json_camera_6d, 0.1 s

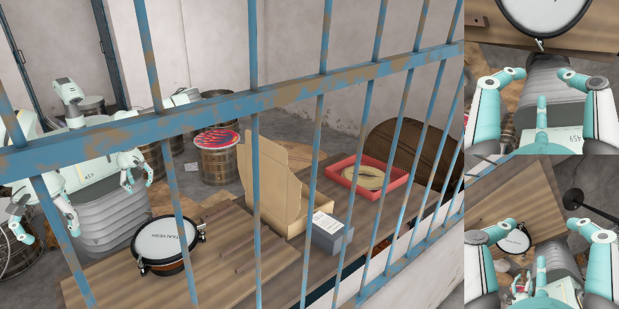R -393 161 643, 7 88 46, -93 -11 35, 91, tips 0 -54 146, 47 27 147, -47 26 147. L -352 111 1053, 6 89 46, -32 45 -83, 59, tips 0 37 146, 33 -19 147, -32 -19 147. Base. Camera 822, -6 -88 -46
{"right": {"position": [-0.393, 0.161, 0.643], "rotation": [-0.362, 0.454, -0.814, -0.930, -0.115, 0.349], "gripper": 0.091, "thumb": [0.000, -0.054, 0.146], "index": [0.047, 0.027, 0.147], "middle": [-0.047, 0.026, 0.147]}, "left": {"position": [-0.352, 0.111, 1.053], "rotation": [0.946, 0.097, -0.308, -0.317, 0.454, -0.833], "gripper": 0.059, "thumb": [0.000, 0.037, 0.146], "index": [0.033, -0.019, 0.147], "middle": [-0.032, -0.019, 0.147]}, "base": [0.000, 0.000, 0.000]}

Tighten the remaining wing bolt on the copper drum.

{"done": true}
